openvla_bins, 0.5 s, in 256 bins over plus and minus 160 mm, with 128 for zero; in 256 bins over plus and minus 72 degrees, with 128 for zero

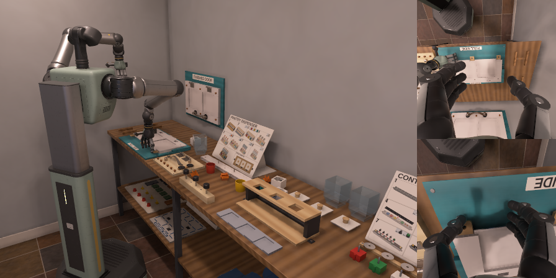R -406 63 2189, -5 92 39, -55 -35 76, 76, tips 0 -48 145, 23 46 146, 0 46 147, -23 46 147. L -614 -403 2255, 0 95 31, -44 -28 85, 76, tips 0 48 145, 23 -46 147, 0 -46 146, -23 -46 147. Base. Camera 1619, 0 -95 -32

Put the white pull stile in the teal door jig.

120 83 107 128 127 128 154 128 128 128 128 128 128 128 128 128 128 128 128 128 128 128 128 128 128 155 128 128 128 128 128 128 128 128 128 128 128 128 128 128 128
